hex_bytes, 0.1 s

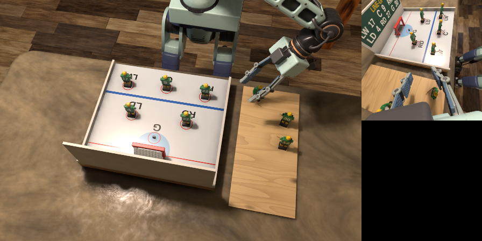R 199 849 533, -57 81 -15, -28 -2 96, 61. Camera 992, -2 90 45, 100 3 0

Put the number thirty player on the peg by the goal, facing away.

7717687888CE8086FB8F8
